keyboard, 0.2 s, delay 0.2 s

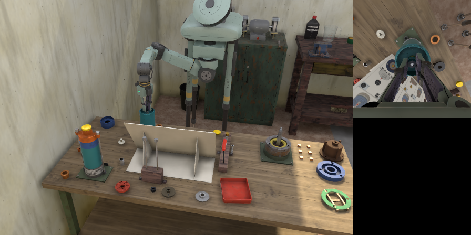R -181 924 1583, 0 100 0, 73 0 68, 17. Base. Camera 1142, 0 53 85, 100 0 0

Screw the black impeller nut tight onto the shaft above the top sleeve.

> e7 x10
